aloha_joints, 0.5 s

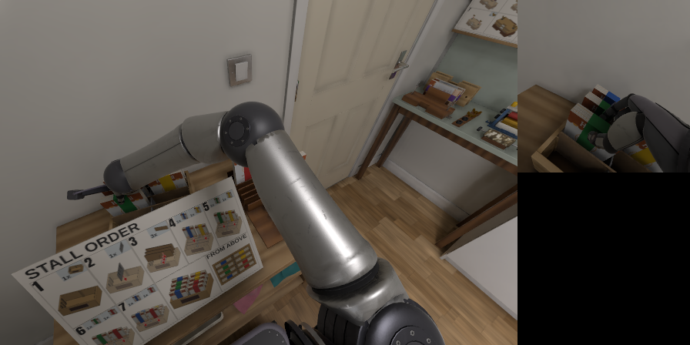R joints 117 1 48 81 -100 -33 109, 593 134 172, 5 38 -92, 99 -12 0, 13, tips 13 22 104, 13 57 105, 5 38 54, -9 36 47. Torso joints 819. Base. Head -29 49. Camera 120 -38 649, 58 -32 -75, -48 -88 0
[2.047, 0.014, 0.832, 1.405, -1.741, -0.578, 1.895, 0.16, 0.013, 0.022, 0.104, 0.013, 0.057, 0.105, 0.005, 0.038, 0.054, -0.009, 0.036, 0.047, 0.819, 0.000, 0.000, 0.000, -0.500, 0.849]

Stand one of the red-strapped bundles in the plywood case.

[2.157, 0.172, 0.912, 1.472, -1.558, -0.629, 1.624, 0.21, 0.013, 0.019, 0.104, 0.013, 0.060, 0.105, 0.005, 0.036, 0.060, -0.008, 0.034, 0.054, 0.819, 0.000, 0.000, 0.000, -0.499, 0.849]
